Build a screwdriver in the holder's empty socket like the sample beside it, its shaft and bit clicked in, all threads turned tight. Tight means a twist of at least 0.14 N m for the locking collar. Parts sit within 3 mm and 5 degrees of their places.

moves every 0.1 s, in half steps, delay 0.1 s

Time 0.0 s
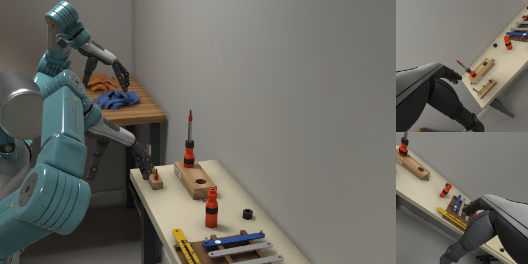C521 R460626503500600500598500520096t515488623i521606624m504606625e445603430 L436606598500600500402500480096t515512623i521394624m504394625e390605644

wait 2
R500502500
Re499496499 L500502500e497496503
Le493494504
R500500500e496490496 Le492492506
Re497488494 L501502501e492492506
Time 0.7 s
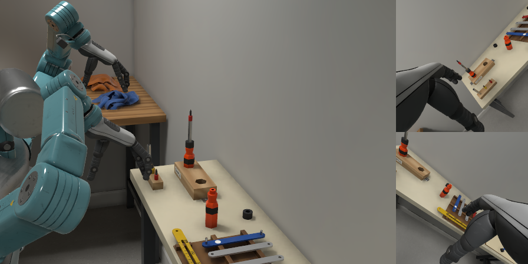C521 R460627503500600500598500520096t515488623i521606624m504606625e445602429 L436606598500600500402500480096t515512623i521394624m504394625e389605645

Re496486496 Le489490506
R500502500e494484494 Le487488507
Re494482494 Le487486507
Re493480493 Le484484507
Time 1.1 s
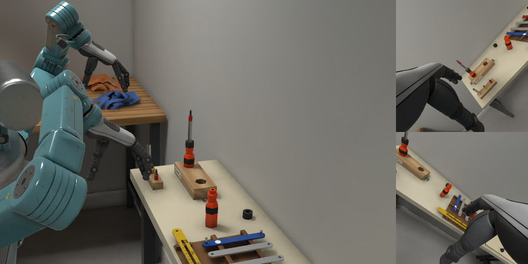C521 R460627503500600500598500520096t515488623i521606624m504606625e444599428 L436606599500600500402500480096t515512623i521394624m504394625e387602646

R500502500e493480493 L500502500e482482507
Re493478493 Le482480507
Re494476494 Le482480507
Re494476494 Le482478507
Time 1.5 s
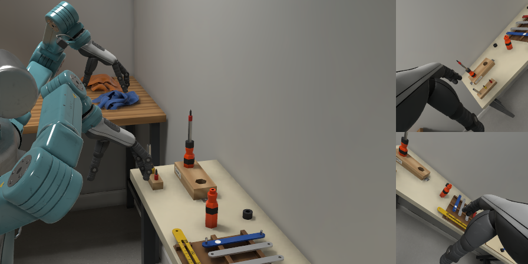C521 R460627503500600500598500520096t515488623i521606624m504606625e442594427 L437607598500600500402500480096t515512623i521394624m504394625e383598647

Re494474494 Le482478507
Re492472494 Le480476506
Re493474496 Le480476506
Re496476496 Le483476506
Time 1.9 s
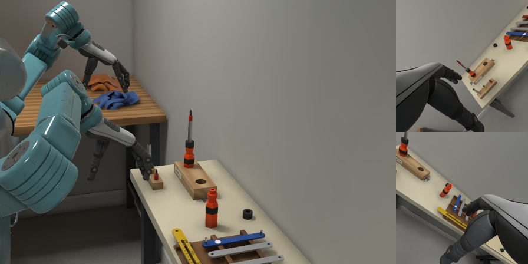C521 R460627503500600500598500520096t515488623i521606624m504606625e441589425 L436607598500600500402500480096t515512623i521394624m504394625e379594649

Re494474497 Le482474504
Re494474497 Le482474504
Re494474497 Le482474504
Re494474497 Le483474503
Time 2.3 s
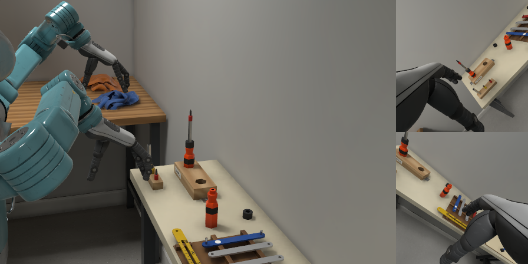C521 R460627503500600500598500520096t515488623i521606624m504606625e439583425 L436607598500600500402500480096t515512623i521394624m504394625e376588650

Re496474499 Le486474503
Re496474499 Le486474503
Re494472500 Le483470503
Re496474501 Le484472501
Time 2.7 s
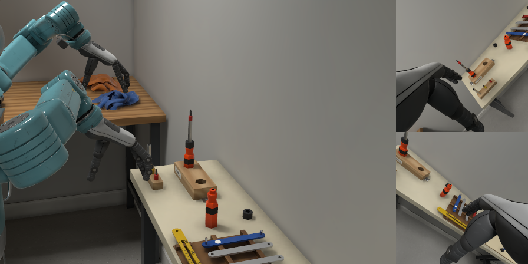C521 R460627503500600500598500520096t515488623i521606624m504606625e438578424 L437607598500600500402500480096t515512623i521394624m504394625e372583650

Re497478500 Le487474501
R500498500e497478500 Le489474503
Re496474501 Le487470501
Re497474503 L497498500e489472500
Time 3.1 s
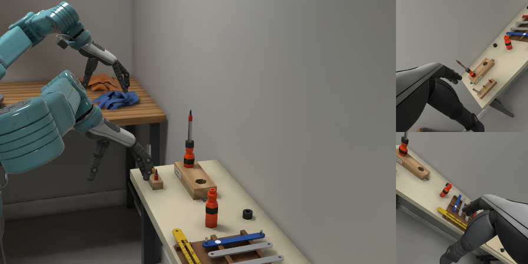C521 R460627503500600500598500520096t515488623i521606624m504606625e438573425 L437607599500600500402500480096t515512623i521394624m504394625e370577651

Re499480501 Le492476500
Re499484501 Le494480500
hold
R500498500e499488501 Le496486499
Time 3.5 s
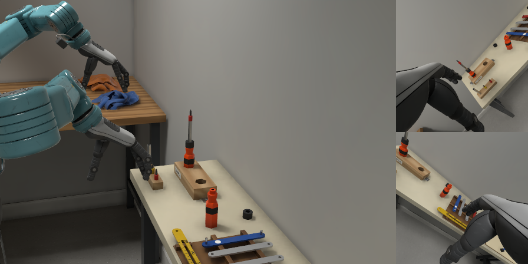C521 R460627503500600500598500520096t515488623i521606624m504606625e437568425 L436606599500600500402500480096t515512623i521394624m504394625e368571651

Re499490501
hold
Re500494500 Le497494500
R500498500
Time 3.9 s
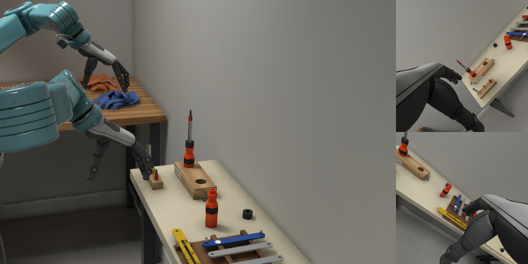C521 R460627503500600500598500520096t515488623i521606624m504606625e437567425 L436607598500600500402500480096t515512623i521394624m504394625e367569651

hold
hold
hold
R518502482500506500500t500501501i500499501m500498500
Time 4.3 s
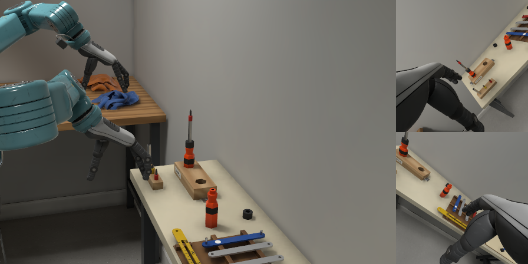C521 R460627503500600500598500520096t515488623i521606624m504606625e437566425 L436607598500600500402500480096t515512623i521394624m504394625e367568651

R538510462500512500500t500507501i500493501m500493500
R554530446500516500500t500511501i500488501m500488500
R562548438500516500500t500515501i500486500m500488500 L501498499
R565558435500518500500t500513500i500488500m500488500e485532467
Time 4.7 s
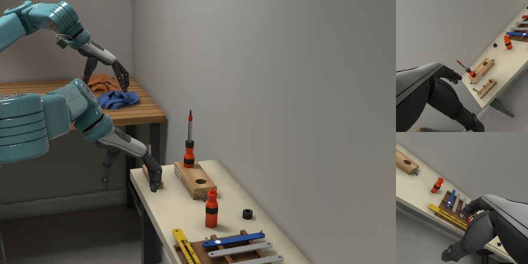C521 R468631495500600500599500512084t515497624i521595626m504597625e435569421 L436606598500600500402500480096t515512623i521394624m504394625e367568651

R565560435499518499500t500512500i500488500m500488500e487532473
R567558436500518497500t500513500i500487500m500488500e489530477
R562554438501518499500t500506500i500495500m500489500e490528482
R552538448500514500500t500504500i500495500m500495500e493516487
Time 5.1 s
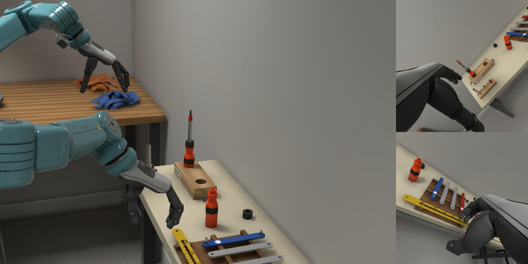C521 R482643481500600500600500498052t515513624i521579625m504582625e432576415 L437606598500600500402500480096t515512623i521394624m504394625e367568651

R538522462499510499500t500503500m500496500e496508493
R521508482t500499500i500499500m500499500
R506502494t500509499i500494499m500496499
Rt500502500i500499500m500499500
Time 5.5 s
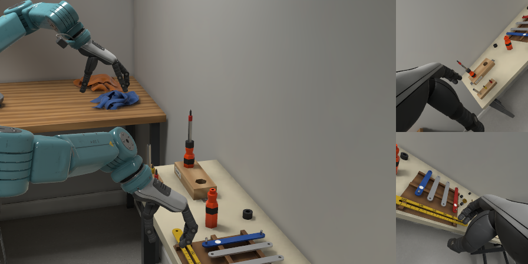C521 R489648474500600500600500492047t515515624i521577625m504577625e431578413 L436606598500600500402500480096t515512623i521394624m504394625e367568651

Rt500507499i500496499m500497499
Rt500498500i500503500m500501500
hold
B502503501
B508510505
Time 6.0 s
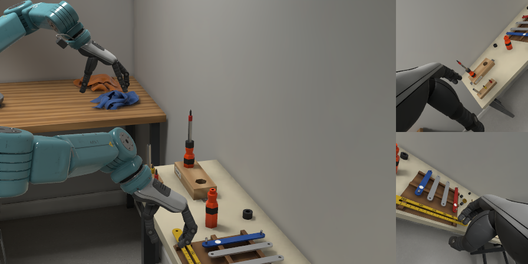C521 R489648474500600500600500493042t515519624i521575625m504576625e431579413 L436606598500600500402500480096t515512623i521394624m504394625e367568651

B517521510
B526532515
B532540518
B536544521
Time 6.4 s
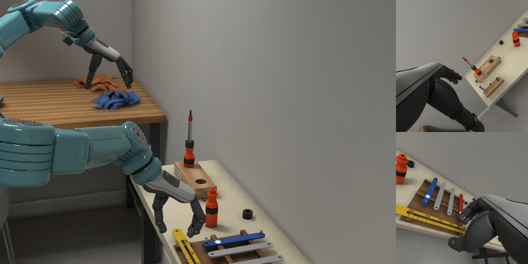C521 R494648487501600500600499495043t515518624i521576625m504576625e439579425 L439606610500600500403500477096t515512623i521394624m504394625e368568661

B537546522
B536545521
B532540519
B527533516
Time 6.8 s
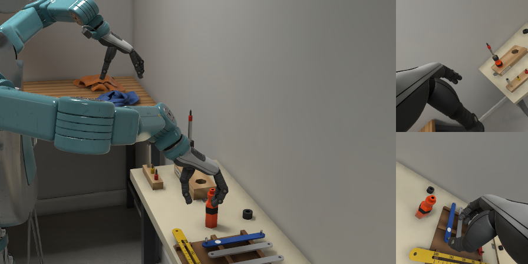C521 R508648520500600500600500502044t515518624i521576625m504576625e456579454 L444606639500600500404500471096t515512623i521394624m504394625e370568685

B519524511
B511513506
hold
hold
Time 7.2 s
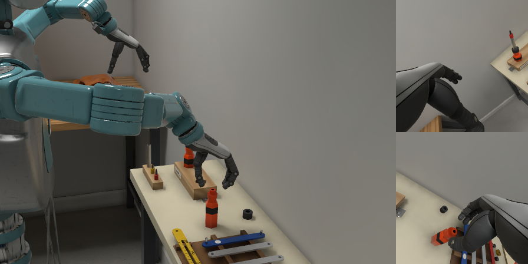C521 R514648540500600499600500505044t515518624i521576625m504576625e465579471 L446607656500600500405500467096t515512623i521394624m504394625e370568699

hold
hold
hold
hold
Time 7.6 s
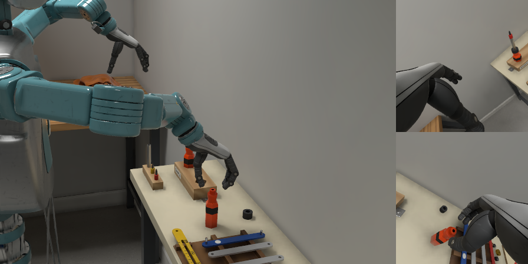C521 R514648539500600500600500505044t515518624i521576625m504576625e465579471 L446606655500600500405500467096t515512623i521394624m504394625e370568698

hold
R500522500500502500500
R499546501
R499564501501502501500
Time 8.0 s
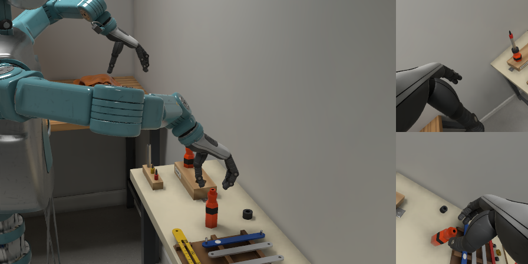C521 R514649539500600500600500505044t515518624i521576625m504576625e465579471 L446606655500600500405500467096t515512623i521394624m504394625e370568698

R500568500
R499558499500502500500
R499540501e507514513
R500520500
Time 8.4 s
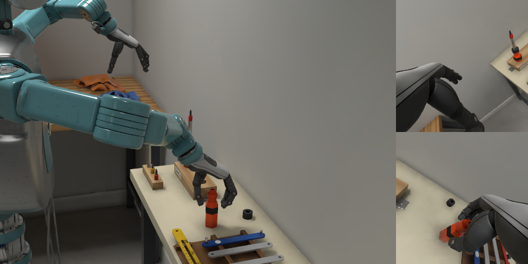C521 R514663539500600500600500504044t515518624i521576625m504576625e467586474 L446606655500600500405500467096t515512623i521394624m504394625e370568698

hold
hold
R500500500
Rt500502500i500498500m500498500
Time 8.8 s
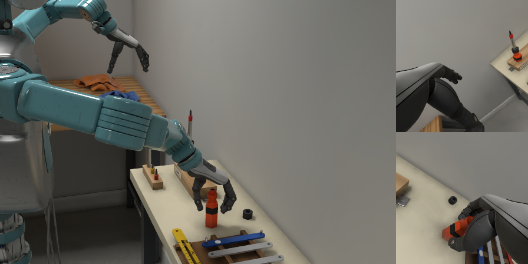C521 R514665539500600500600500503044t515518624i521576625m504576625e467586475 L446606655500600500405500467096t515512623i521394624m504394625e370568698

Rt500505500i500493500m500492500
Ri500490500m500496500
Rt500504500i500496500m500496500
Rt500503500i500496500m500496500
Rt500503500
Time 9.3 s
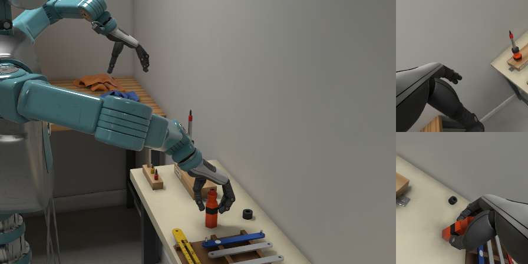C521 R514665539500600500600500503032t515522624i521568625m504571625e467586475 L446606655500600500405500467096t515512623i521394624m504394625e370568698

Rt500503500
Rt500506499i500497499
Rt502521494i499487496m500494498
Rt503534487i499479492m500489496
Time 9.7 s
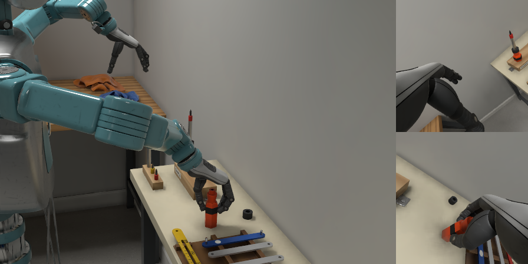C521 R514665539500600500600500503027t515525624i521567625m504567625e467586475 L446606655500600500405500467096t515512623i521394624m504394625e370568698

R500496503t503531488
R497478511t503528490i500480493m501489496
R496458527500504500500t502525491i500482494m501490496
R493448558500510500500t502521493i499485496m500491497
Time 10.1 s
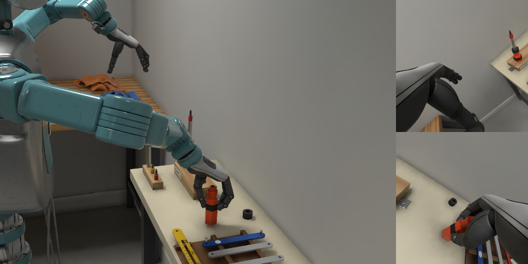C521 R513662540500600500600500503024t515527624i522566625m504567625e467586475 L446606655500600500405500467096t515512623i521394624m504394625e370568698

R489444590500514500500t502516495i499489497m500494498e534474579
R484454612500516500500t501512497i499491498m500495499e538476609
R481466620500518500500t501508498i499494498m500497499
R481484620500518500500t501507499i499495499
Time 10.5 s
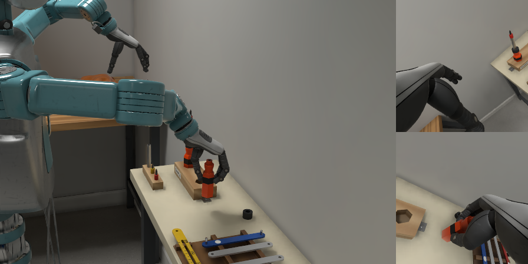C521 R511652560500600500600500492025t515526624i521566625m504567625e473581489 L446606655500600500405500467096t515512623i521394624m504394625e370568698

R483498616500518500500t501506499
R486512593500514500500t501510498i500493499m501496499e503512605
R490518564500508500500t501512497i500493498
R494512531500504500500i500492498m500495499
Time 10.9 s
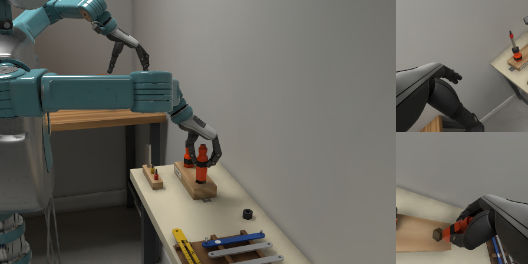C521 R508652582500600500598500481026t515525624i521566625m504566625e477583514 L446606655500600500405500467096t515512623i521394624m504394625e370568698

R499506510t501511498i500493498m500496499
hold
Rt500510498i500494499
Rt500509498i500495499
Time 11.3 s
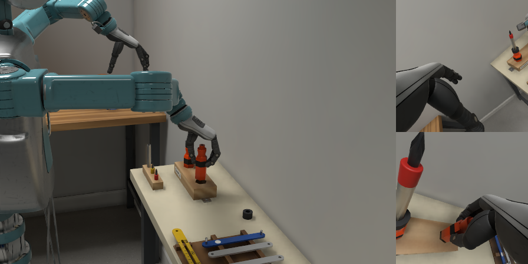C521 R507654584499600500598501480026t515525624i521566625m504566625e476584519 L446606655500600500405500467096t515512623i521394624m504394625e370568698

Rt500507499i499496499m500497499
Rt500505499i499497499m500498499
R500500497t500504499
Ri500498499
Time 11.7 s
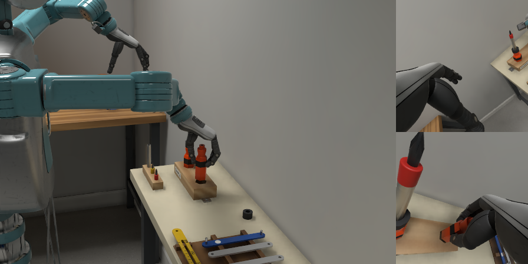C521 R507654584500600500598500480026t515525625i521566625m504566625e476584519 L446606655500600500405500467096t515512623i521394624m504394625e370568698

hold
Rt501508498i500496499
Rt501512498i500493499m500496499
R501502501500502500500t501515496i500491498m500495498
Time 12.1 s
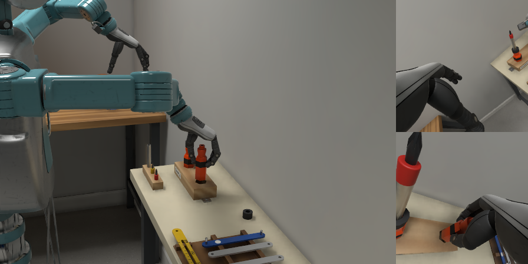C521 R507654584500600500598500480026t515525624i521566625m504566625e476584519 L446606655500600500405500467096t515512623i521394624m504394625e370568698

R503508500501504499500m500494498
R501514501501504499500t501512497i499492498m500495498
R500514500t501510498i499493498m500496499
R500514500t501508498i500494498
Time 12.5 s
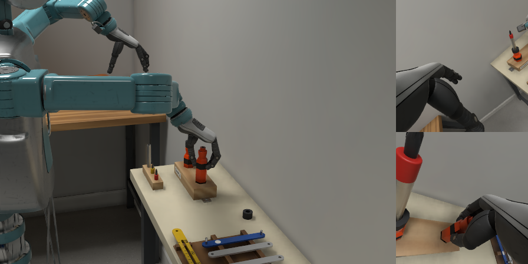C521 R508656584500600501597500478025t515526624i521566625m504566625e476585519 L446606655500600500405500467096t515512623i521394624m504394625e370568698

R500516500i500495499m501497499
R500512500t501507499
R500506500t500508499
hold
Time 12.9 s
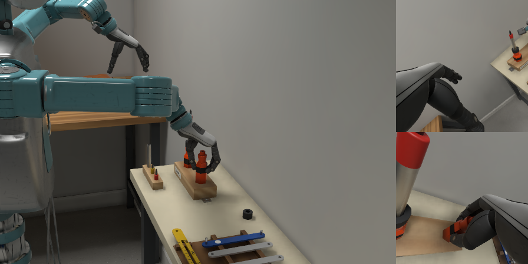C521 R508658584500600501597500478026t515525624i521566625m504566625e476587520 L446606655500600500405500467096t515512623i521394624m504394625e370568698

hold
Rt501506498i500497499m500498499
R500506500t501504499i500498499
R500516500
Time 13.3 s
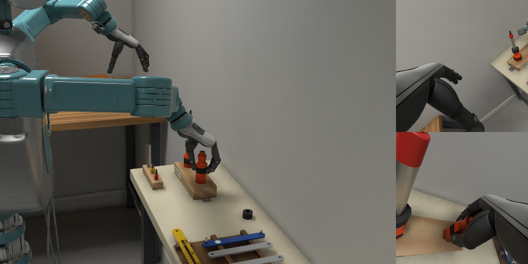C521 R508659584500600501597500478026t515525624i521566625m504566625e476587520 L446606655500600500405500467096t515512623i521394624m504394625e370568698

R500524500503500500500t500506499i500497499
R499524499t500510498i499494499m500497499
R499516499t501515497i499491498m500495499
R500506500
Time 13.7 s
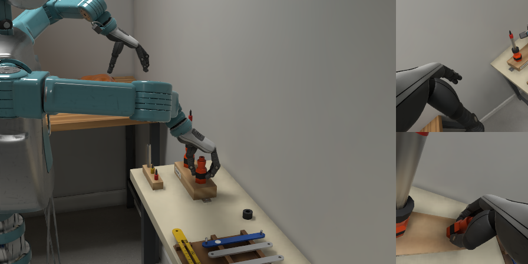C521 R507663584500600502597500478026t515525624i521566625m504566625e476590520 L446606655500600500405500467096t515512623i521394624m504394625e370568698

Rt501513497
Rt500510498i500494499m500496499
Rt500507498i500495499m500497499
Rt500504499i500497499m500498499
Rt500501500i500500499m501500500
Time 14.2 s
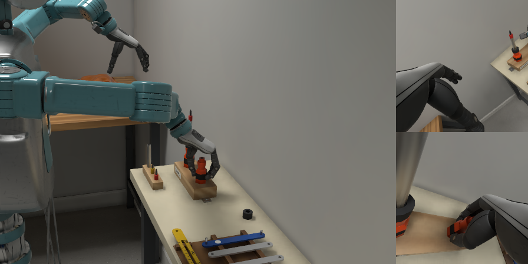C521 R508664584500600502597500478026t515525624i521566626m504566625e476590520 L446606655500600500405500467096t515512623i521394624m504394625e370568698

Rt501500500i500501500m500501500
Rt500499500i500502500m500502500
Rt500498500i500502500m500503500
Rt500498500i500503500m500503500
Rt500493500i500508500m500508500
Rt500494500
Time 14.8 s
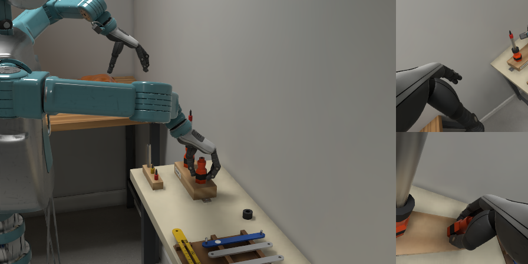C521 R508664584500600502597500478032t516523625i521569625m504570625e476590520 L446606655500600500405500467096t515512623i521394624m504394625e370568698

Rt500496500i500505500
hold
hold
hold
R500482500
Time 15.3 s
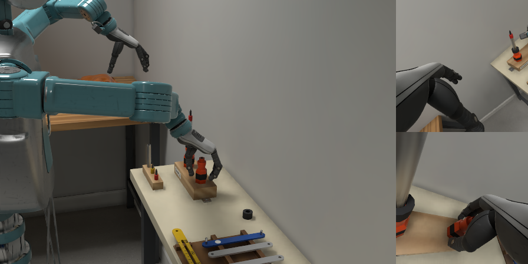C521 R508664584500600502597500478044t515517625i521576625m504576625e476590520 L446606655500600500405500467096t515512623i521394624m504394625e370568698

R500452500e503468497
R500428500e503454494
R500420500e501456493
R500436500e500468494
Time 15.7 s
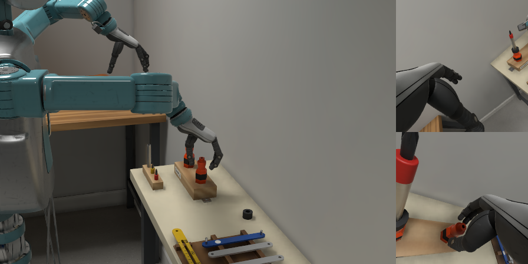C521 R508653584500600502597500478044t515517625i521576625m504576625e476585519 L446606655500600500405500467096t515512623i521394624m504394625e370568698

R499468499e500484500
Re500496503
hold
hold
Rt500499500i500502500m500499500
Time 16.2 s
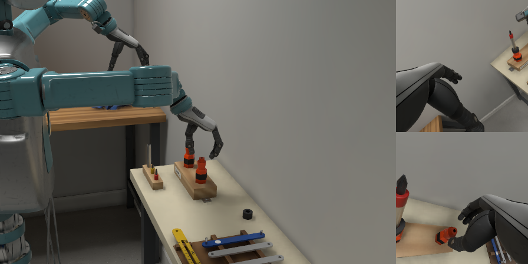C521 R507647584500600502597500478044t515517625i521576625m504576625e476580518 L446606655500600500405500467096t515512623i521394624m504394625e370568698

Rt500493501i499509502m500490495
Rt500483501i497519501m501475479
Rt500476499i495524498m502470460
Rt500478497i495519496m501482462
Ri497511497m501493476
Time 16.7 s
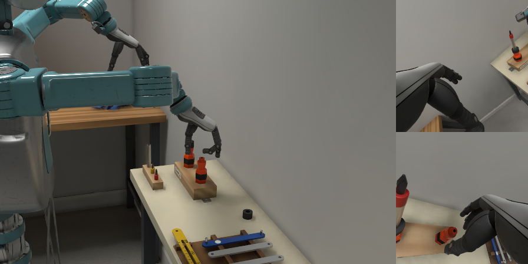C521 R507647584500600502597500478057t515501626i518595626m505550602e476580518 L446606655500600500405500467096t515512623i521394624m504394625e370568698

Ri499504499m501499489
Rm500499494
Rm500500496
hold
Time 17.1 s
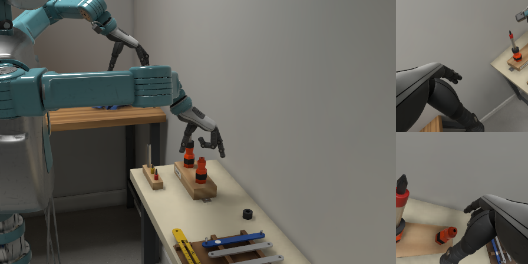C521 R507647584500600502597500478072t515488623i515606624m506544576e476580518 L446606655500600500405500467096t515512623i521394624m504394625e370568698

R490494499500494500500t500510502i500490502
R469480494500480500500t500516502i500484502
R443470497500460500500t500516501i500484501
R421472508500438500500t500512500i500488500e499474453
